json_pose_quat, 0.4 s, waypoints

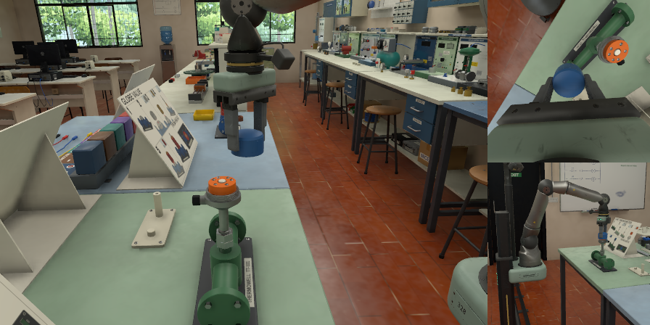R 488 -184 240, 0 0 -100, 70 71 0, 59. Camera 499 429 428, -1 -93 -36, -100 2 -2
{"arm": {"position": [0.488, -0.184, 0.240], "rotation": [0.000, -0.377, -0.926, 0.000], "gripper": 0.059}}

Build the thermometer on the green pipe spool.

{"arm": {"position": [0.520, -0.107, 0.254], "rotation": [0.001, -0.138, -0.990, 0.001], "gripper": 0.047}}
